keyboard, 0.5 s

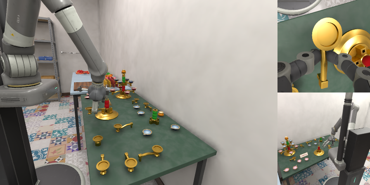R -246 340 760, -17 94 29, -9 -31 95, 5, tips 0 -16 175, 30 95 176, 0 13 177, -30 94 176. Base. Camera 455, 1 28 96, 100 -5 0

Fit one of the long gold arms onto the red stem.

> a32 f14 w95 i4 q17 j4 x5
